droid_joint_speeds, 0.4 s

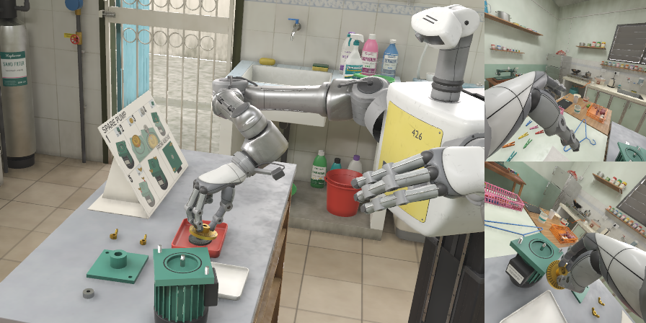R joints 69 52 -60 127 -143 84 -101, 563 -72 188, 24 7 -97, 96 14 24, 16, tips 16 33 134, 26 65 136, 7 65 135, -11 47 60. L joints 13 63 56 122 -96 90 -125, 434 415 489, 53 -58 -62, -84 -43 -32, 104, tips 9 10 133, 25 -112 135, 7 -113 135, -11 -113 131. Torso joints 734. Base. Camera 856 1054 818, -29 -88 -38, -96 29 6

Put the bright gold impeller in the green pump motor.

[0.30, -0.46, 0.01, -0.91, 0.54, -0.01, -0.48, 0.99, 0.000, 0.000, 0.000, 0.000, 0.000, 0.000, 0.000, 0.000, 0.000, 0.000, 0.000, 0.000, 0.00, 0.00, 0.00, 0.01, 0.00, 0.00, 0.01, 0.00, 0.000, 0.000, 0.000, 0.000, 0.000, 0.000, 0.000, 0.000, 0.000, 0.000, 0.000, 0.000, 0.001, 0.000, 0.000, 0.000]
